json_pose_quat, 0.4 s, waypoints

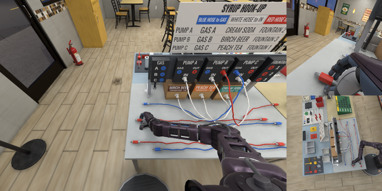R 482 -57 15, 21 41 -88, 98 -14 17, 21, tips 13 21 104, 20 55 105, 5 55 105, -9 34 55, -18 33 50. Base. Head -9 49. Camera 127 -14 666, 65 -10 -75, -15 -99 0
{"arm": {"position": [0.482, -0.057, 0.015], "rotation": [0.085, -0.721, -0.650, -0.224], "gripper": 0.021, "thumb": [0.013, 0.021, 0.104], "index": [0.020, 0.055, 0.105], "middle": [0.005, 0.055, 0.105], "ring": [-0.009, 0.034, 0.055], "little": [-0.018, 0.033, 0.050]}, "base": [0.000, 0.000, 0.000], "head": [-0.152, 0.848]}

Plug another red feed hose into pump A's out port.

{"arm": {"position": [0.483, -0.057, 0.014], "rotation": [0.084, -0.722, -0.649, -0.224], "gripper": 0.011, "thumb": [0.013, 0.026, 0.104], "index": [0.020, 0.053, 0.105], "middle": [0.005, 0.047, 0.105], "little": [-0.017, 0.033, 0.050]}, "head": [-0.152, 0.847]}
